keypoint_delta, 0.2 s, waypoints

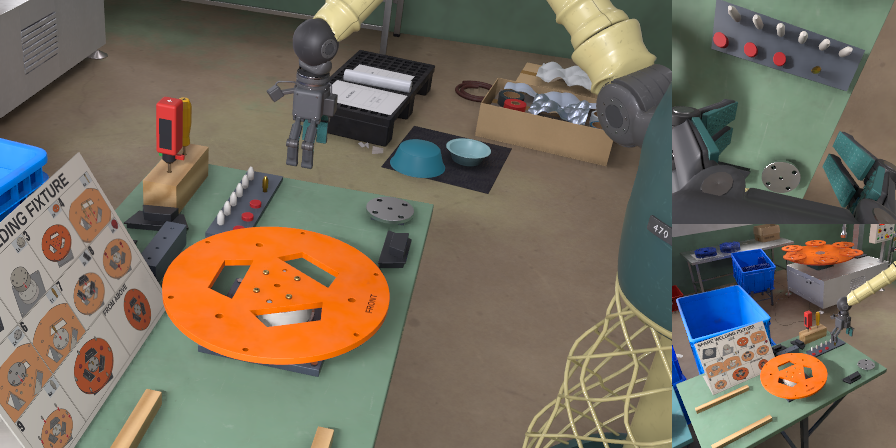R 8 776 1574, 0 100 -1, 22 1 98, 112. Base. Camera 911, 4 51 86, 100 -9 0

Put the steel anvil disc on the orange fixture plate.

R556530503505499496505501496 B500500500
